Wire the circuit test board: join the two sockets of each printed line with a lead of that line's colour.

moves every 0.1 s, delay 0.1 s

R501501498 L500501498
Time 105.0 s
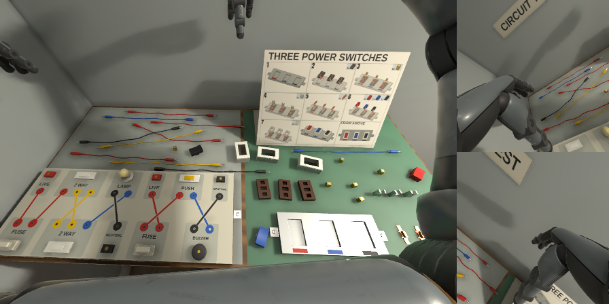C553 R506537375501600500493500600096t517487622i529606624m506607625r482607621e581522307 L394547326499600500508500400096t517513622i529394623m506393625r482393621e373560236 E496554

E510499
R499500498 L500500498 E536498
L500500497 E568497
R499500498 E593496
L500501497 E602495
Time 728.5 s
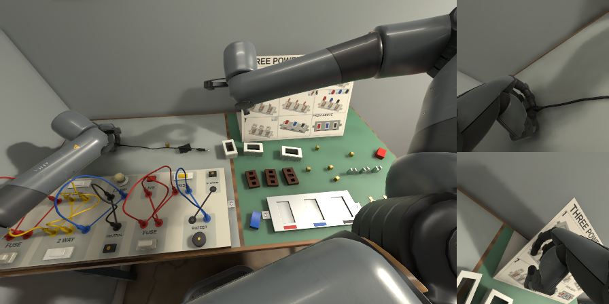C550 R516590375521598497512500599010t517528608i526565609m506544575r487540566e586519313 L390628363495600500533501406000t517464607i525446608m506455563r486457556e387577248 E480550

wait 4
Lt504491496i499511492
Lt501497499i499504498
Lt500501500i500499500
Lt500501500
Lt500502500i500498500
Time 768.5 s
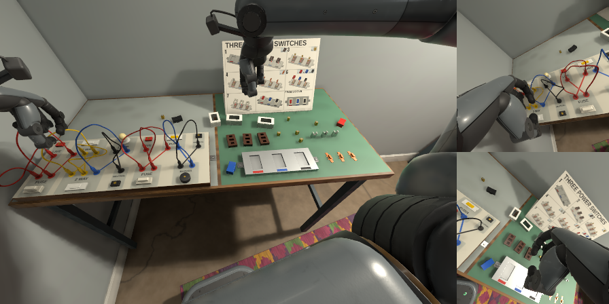C549 R514564356510593465498536593010t517528607i526565608m506544575r487540567e592514308 L405568318507598482544481412010t517472607i526435609m506456575r487460567e374555231 E480550

hold
hold
hold
hold
hold
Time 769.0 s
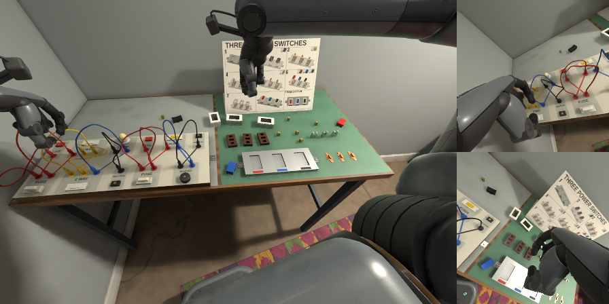C549 R514564356510593465498536593010t517528607i526565608m506544575r487540567e592514308 L405568318507598482544481412010t517472607i526435609m506456575r487460567e374555231 E480550

done
